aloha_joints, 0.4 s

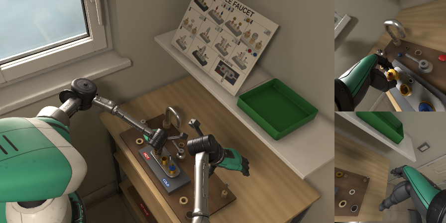R joints 101 17 -87 84 -117 82 -112, 570 27 327, 0 0 -100, 100 0 0, 96, tips 15 -12 123, 21 106 124, 4 106 125, -13 107 122, -28 104 102. L joints 72 61 -90 107 46 -100 132, 441 349 91, -1 0 -100, -13 -99 0, 30, tips 16 -23 124, 24 -69 126, 6 -68 125, -10 -43 56, -22 -42 51. Torso joints 302. Base. Camera 195 -479 1237, 22 65 -73, 95 -31 2
[1.250, 1.069, -1.570, 1.873, 0.807, -1.745, 2.303, 0.31, 0.016, -0.023, 0.124, 0.024, -0.069, 0.126, 0.006, -0.068, 0.125, -0.010, -0.043, 0.056, -0.022, -0.042, 0.051, 1.770, 0.299, -1.510, 1.470, -2.049, 1.429, -1.951, 1.00, 0.015, -0.012, 0.123, 0.021, 0.106, 0.124, 0.004, 0.106, 0.125, -0.013, 0.107, 0.122, -0.028, 0.104, 0.102, 0.302, 0.000, 0.000, 0.000]

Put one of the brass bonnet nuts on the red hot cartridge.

[1.277, 1.370, -1.675, 2.089, 0.572, -1.140, 1.594, 0.16, 0.017, -0.041, 0.120, 0.023, -0.058, 0.123, 0.006, -0.060, 0.122, -0.011, -0.043, 0.056, -0.021, -0.041, 0.051, 1.771, 0.299, -1.509, 1.470, -2.049, 1.430, -1.952, 1.00, 0.015, -0.012, 0.123, 0.021, 0.106, 0.124, 0.004, 0.106, 0.125, -0.013, 0.107, 0.122, -0.028, 0.104, 0.102, 0.302, 0.000, 0.000, 0.000]
